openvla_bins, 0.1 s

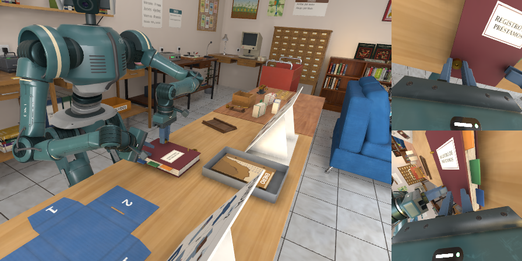R -177 73 894, 38 26 89, -34 93 -12, 19. L -133 37 1005, -9 91 40, -44 33 -83, 23. Base. Camera 493, 8 -91 -40

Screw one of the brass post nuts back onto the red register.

128 128 128 128 128 128 47 128 128 128 124 169 146 44 128 128 128
